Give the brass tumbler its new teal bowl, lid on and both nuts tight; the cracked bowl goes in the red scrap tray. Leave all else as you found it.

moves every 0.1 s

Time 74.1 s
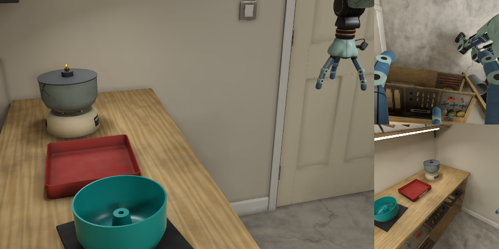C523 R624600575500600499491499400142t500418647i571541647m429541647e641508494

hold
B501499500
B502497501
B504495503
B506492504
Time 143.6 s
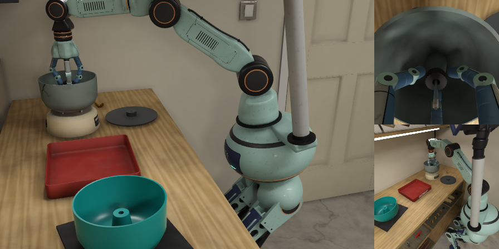C523 R394604589500600500598500483043t500470646i525515646m474515647e481542589

R501500500500524500500
R501500500500547500500
R500500500500556500500
R500500500500556500500
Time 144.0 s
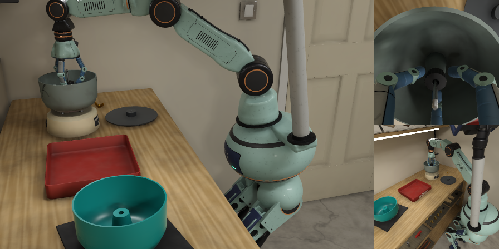C523 R394604589500600500574499433044t500470646i526515646m474515647e481542589

R500500500500555500500
R500500500500557500500
R500500500500556500500
R500500500500556500500
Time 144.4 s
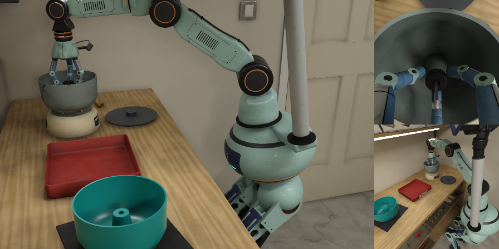C523 R394604589500600500500500400044t500470646i526515646m474515647e481542589

R500500499500557500500
R500500499500556500500
R500500500499555500500
R500500501499556500500
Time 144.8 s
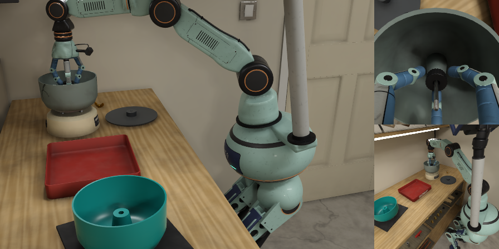C523 R394604589500600500433500426044t500470646i526515646m474515647e481542589

R500500501500557500500
R500500500500557500500
R500500499500556500500
R500500500500556500500
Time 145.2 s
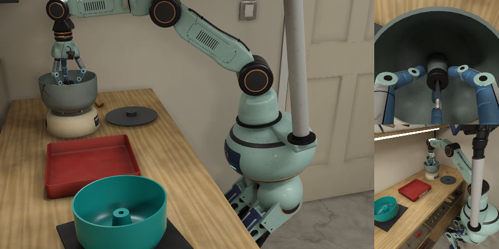C523 R394604589500600500401500512044t500470646i526515646m474515647e481542589

R500500500500556500500
R500500500500557500500
R500500500500555500500
R500500500500555500500t500505500i497498500m504498500
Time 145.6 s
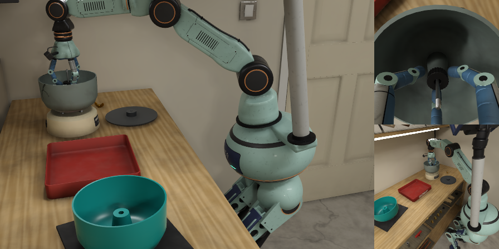C523 R394604589501600500442501582044t500470646i526515646m474515647e481542589

R500500500500557501500
R500500500500553501500t500505500m504498500
R501499500500533500500t500505500i497498500m504497500
R500500500500512500500t500505500i497498500m504497500
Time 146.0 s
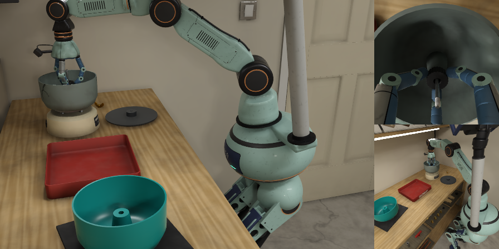C523 R394604589500600500509500600035t500475647i524513646m478513647e481542589

R500500500t500499500i500501500m504497500
R500500500500496500500t500499500m502499500
R500500500500476500500t500506497i493496497m506497497
R500500500500455500500t500512496i487493495m512494494
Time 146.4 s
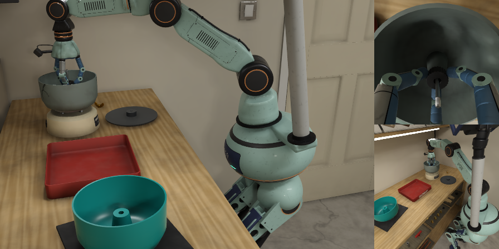C523 R394604589500600500497500600033t500476647i523514646m480510647e481541589

R500500500500445500500t500512496i487492495m513494494
R500500500500445500500t500511496i486491494m514493493
R500500500500443500500t500512495i485489493m516492492
R500500500500443500500m517492492
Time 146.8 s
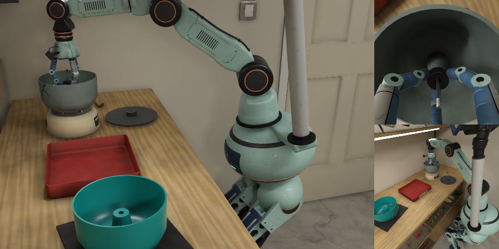C523 R394604589500600500424500565030t500479646i521514646m480510646e481541589

R500499499500444500500
R500499499500444500500
R500500499500443500500
R500500498500444500500
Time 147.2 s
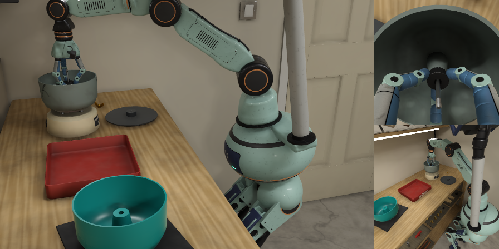C523 R394604590500600499400500497030t500479646i520514646m480510646e481541589

R501499498501444500500
R501499498501444500500i487488493m518494492
R501500498500444500500
R502500498500443499500
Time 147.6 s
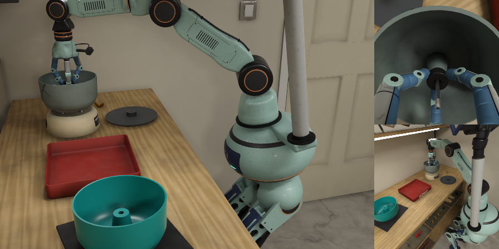C523 R394604590500600500436500423029t500479646i520514646m479509647e481541589

R502500498500444499500
R502500498500444500500
R502499499500443500500m520495491
R502499499500443500500
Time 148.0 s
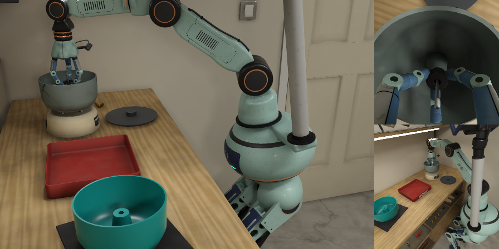C523 R394604589500600499525499403029t500478646i519514646m479509647e481542589

R503500499501444500500
R503500499501443500500t500510496i491491495m515495493
R503499500500443499500t500504499i497497499m505499499
R502499500500448499500t500499500i500501500m499501500
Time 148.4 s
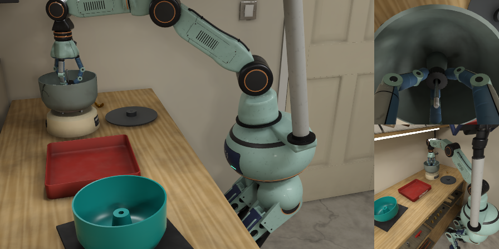C523 R394604589500600499589500454030t500477647i520513646m479508646e481542589

R502500501500467500500t500498499i502503500m497503500
R502500500500488500500t500496499i504503500m496504500
R501500500t500495499i506502500m495505500
Rt500495500i504500501
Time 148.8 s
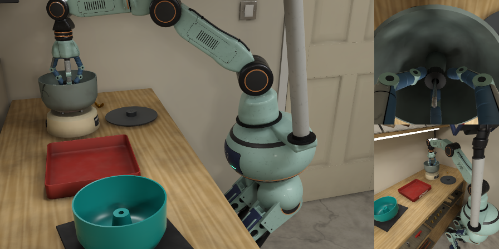C523 R394604589500600499598500483040t500472646i523516646m475512647e481541589

R500500500500504500500t500497500m498503500
R500500500500524500500t500500501m500501500
R500500500500545500500
R500500500500554500500t500501500
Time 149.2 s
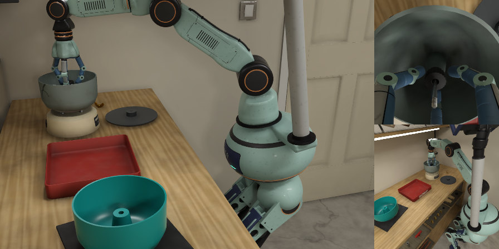C523 R394604589500600499587500450044t500470647i526515647m474515647e481541589

R500500500500556500500
R500500500500555500500
R500500500500556500500
R500500500500557500500
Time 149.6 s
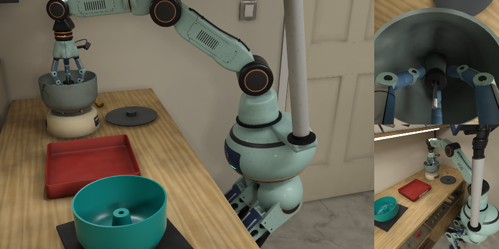C523 R394604589500600500522500402044t500470646i526515647m474515647e481541589

R500500500499557500500
R500500500499556500500
R500500500500557500500
R500500500500557500500
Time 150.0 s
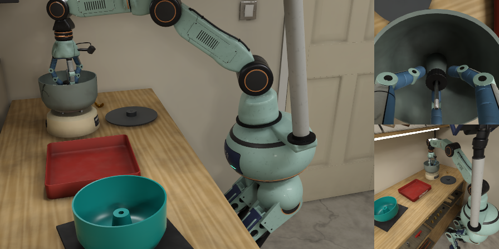C523 R394604589500600500441500419044t500470646i526515647m474515647e481541589

R500500500499557500500
R500500500499555500500
R500500500500556500500
R500500500500556500500
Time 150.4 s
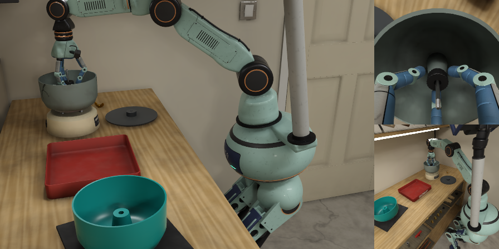C523 R394604589500600500400500491044t500470646i526515647m474515647e481541589

R500500500500556500500
R500500500499557500500
R500500500499557500500
R500500500500556500500
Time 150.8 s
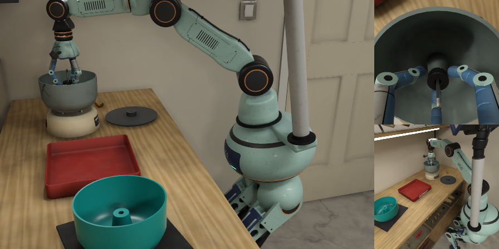C523 R394604589500600499427501568044t500470646i526515647m474515647e481541589

R500500500500556500500t500505500i495497500m505498500
R500500500500556500500
R500500500500552500500i495497500
R500500500500533500500t500505500i499500500m504497500
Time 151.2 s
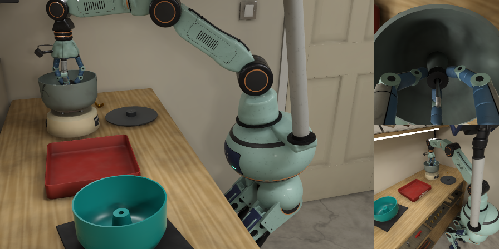C523 R394604589500600500499500600036t500475646i524512647m478513647e481542589

Rm504497500
Rt500499500m504497500
R500500500500496500500t500499500i499500499m502499500
R500500500500477500500t500506498i491495497m506497497
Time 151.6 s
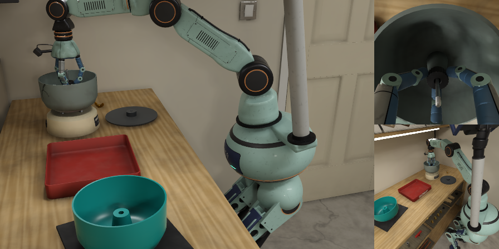C523 R394604589500600500510500600033t500475647i524513647m480511647e481542589

R500500500500456500500t500511496i486492494m511494494
R500500500500445500500t500507497i490494496m508497496
R500499500500444500500t500507498i490492496m510496496
R500499500500444500500t500508497i488491495m512495495
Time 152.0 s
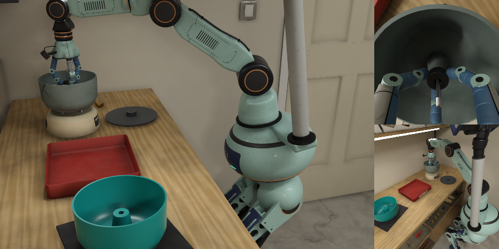C523 R394604589500600500440500580031t500478646i521514647m480510646e481541589

R500499499500443500500t500509497i487490494m514494494
R500499499500443500500t500511496i485489493m515494493
R500499499500443500500t500512495i484487492m517493492
R500499499500443500500i483486491m518492491
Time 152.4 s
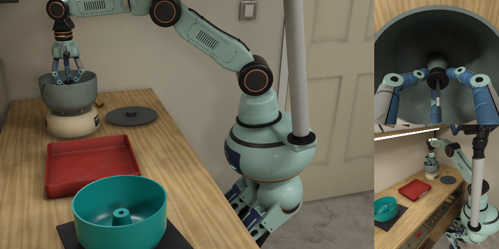C523 R394604590500600499400500508030t500478646i521515647m480510646e481541589

R500499498500443500500i484486491
R501499498500444500500m519493491
R501499498500443500500
R501499498500443500500m518494492
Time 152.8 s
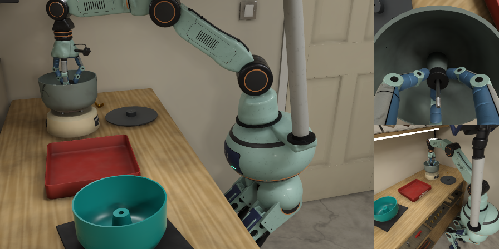C523 R394604590500600499421499439030t500478646i520514647m480509646e481542589

R502499498500443500500
R502499498501444500500
R502499498501443500500m519495492
R503499498500444500500
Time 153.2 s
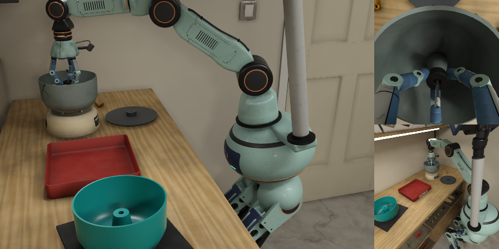C523 R393604589500600500505500400030t500478646i520514646m480509646e481542589

R503499499500444499500i486487492m520496491
R503499499500444499500
R503499500500443500500t500510496i489490495m514495494
R503499500500444500500t500504499i496497499m505499499
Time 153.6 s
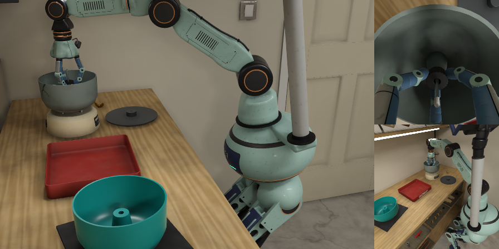C523 R394604589500600499578500437030t500477647i520513646m480509646e481542589

R503499500501448500500t500499500i500501500m498501500
R502500501500466500500t500498500i502502500m497503500
Rt500496500i504503500m496504500
R501500500500498500500t500495499i506502500m495506500
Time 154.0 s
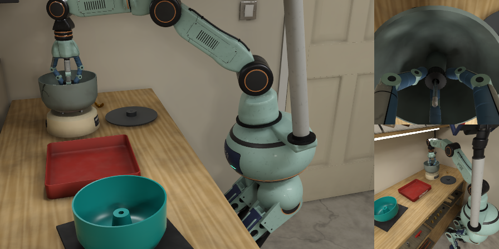C523 R394604589500600499598500482037t500473647i522515647m477510646e481541589

Ri504501500
Rm498503500
R500500500500511500500i500499500m500501500
R499500500500533500500t500501500i500499500
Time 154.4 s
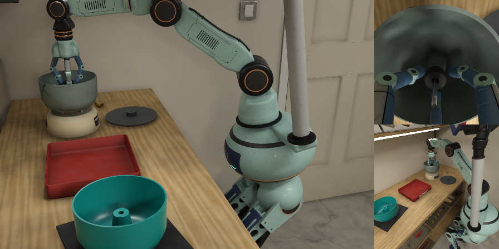C523 R394603589500600499597500476045t500469646i526516647m473514647e482541589

R500500500500549499500
R500501500500555499500
R500500500500557500500
R500500500500557500500
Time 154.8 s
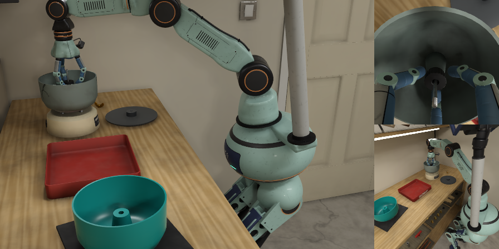C523 R394604589500600500561499421044t500470646i526515647m474515647e481542589

R500500500500556500500
R500500500500557500500
R500500500500556500500
R500500500500556500500
